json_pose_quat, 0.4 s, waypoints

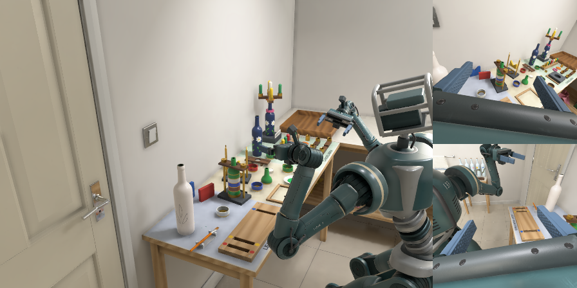R 388 -70 1092, -32 93 -16, 91 35 23, 110. L 314 351 1148, 96 -22 -17, -24 -97 -8, 110. Base. Camera -617 1293 1708, 75 -54 -38, -60 -80 -4
{"right": {"position": [0.388, -0.070, 1.092], "rotation": [0.477, -0.367, -0.668, -0.437], "gripper": 0.110}, "left": {"position": [0.314, 0.351, 1.148], "rotation": [0.048, 0.757, -0.117, 0.641], "gripper": 0.110}, "base": [0.000, 0.000, 0.000]}

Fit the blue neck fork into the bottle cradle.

{"right": {"rotation": [0.478, -0.367, -0.668, -0.437]}, "base": [0.091, 0.039, -0.075]}
